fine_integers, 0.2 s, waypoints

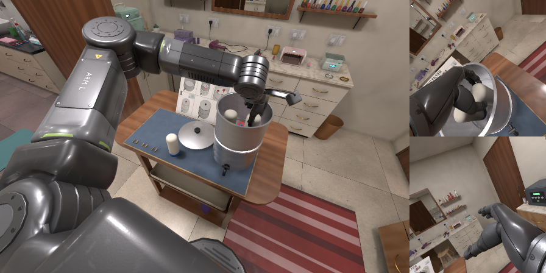R 282 -369 1372, 75 60 -30, 67 -67 32, 96, tips 15 -12 123, 21 106 124, 4 106 125, -13 107 122, -28 104 102. L 507 119 1102, 0 0 -100, -100 9 0, 42, tips 16 -18 124, 25 -74 126, 7 -75 125, -10 -43 56, -22 -42 51. Base. Head 30 48. Camera 60 71 1472, 58 32 -75, 50 -87 2
28210,-36907,137230,-20810,-11568,-17301,9600,1500,-1205,12306,2110,10567,12423,397,10635,12531,-1253,10672,12162,-2814,10438,10221,50655,11929,110155,21201,-23163,23,4167,1601,-1784,12440,2457,-7399,12557,664,-7503,12523,-994,-4293,5580,-2180,-4159,5082,0,0,0,5220,8395

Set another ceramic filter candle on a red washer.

28214,-36896,137251,-20818,-11574,-17296,9600,1492,-1200,12307,2113,10562,12425,393,10631,12533,-1256,10666,12164,-2816,10434,10224,50595,11933,109237,20892,-23436,43,2671,1716,-3990,12012,2304,-6265,12350,635,-6381,12217,-1006,-4319,5564,-2142,-4160,5080,3,3,4,5214,8394
